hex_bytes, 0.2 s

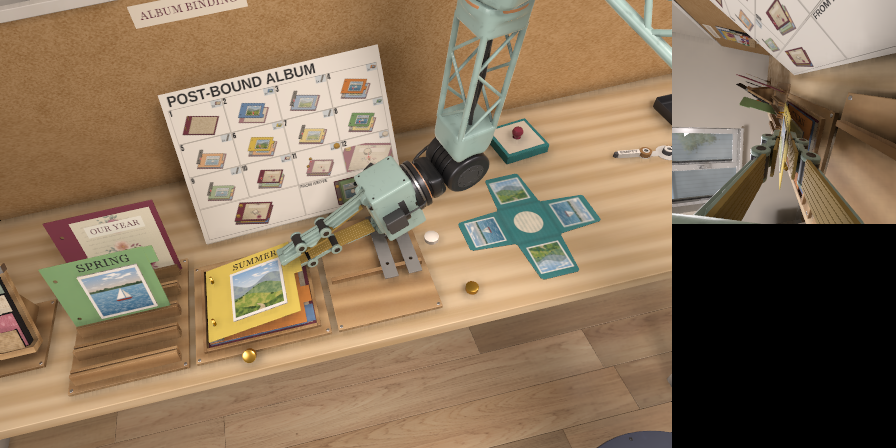R -153 723 548, -89 26 -37, 26 96 5, 15. Base. Camera 778, -8 76 65, 99 11 0

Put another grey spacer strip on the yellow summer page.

8008397FA69781483FD44800800800
